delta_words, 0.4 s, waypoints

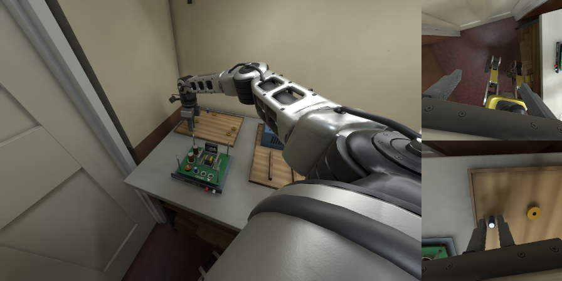R -92 417 562, 1 100 0, 17 0 99, 21. L -305 82 -34, 0 100 0, 74 0 67, 110. Base. Head -42 42. Camera 448, 0 67 75, 100 0 0

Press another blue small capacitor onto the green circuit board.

R right 0 close 21
